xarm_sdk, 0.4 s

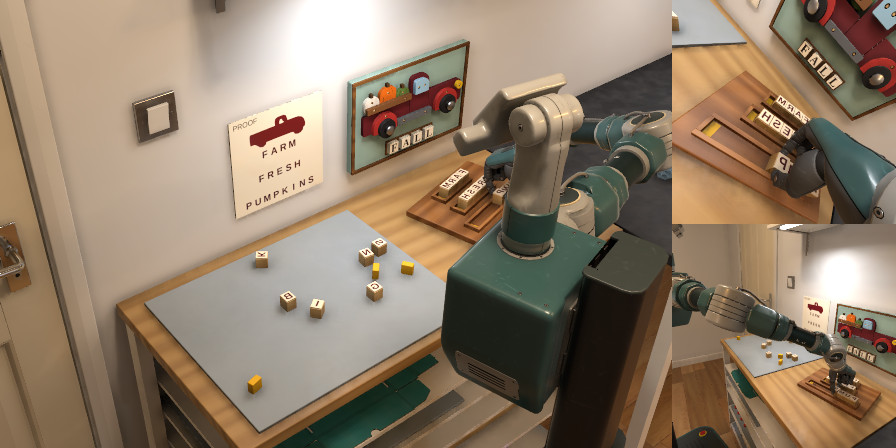R 390 -642 50, -4 -1 -100, 100 -1 -4, 12, tips 15 27 124, 15 62 125, 6 45 62, -10 42 56, -22 42 51. Base. Camera -325 937 1220, 48 -64 -60, -80 -61 0
arm.set_servo_cartesian([390.0, -641.7, 49.6, -177.5, 0.4, 89.3])
arm.set_gripper_position(107)
arm.move_thumb(15.1, 26.8, 124.2)
arm.move_index(15.2, 62.3, 125.5)
arm.move_middle(6.1, 45.4, 62.2)
arm.move_ring(-10.5, 42.1, 56.4)
arm.move_little(-22.0, 41.8, 50.8)
base.move(0.0, 0.0, 0.0)

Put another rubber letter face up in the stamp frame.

arm.set_servo_cartesian([387.3, -644.2, 45.3, -180.6, 0.2, 89.3])
arm.set_gripper_position(0)
arm.move_thumb(15.1, 26.0, 124.2)
arm.move_index(15.2, 61.6, 125.6)
arm.move_ring(-10.5, 41.3, 56.2)
arm.move_little(-21.4, 41.1, 51.2)
base.move(0.1, 0.0, 0.0)
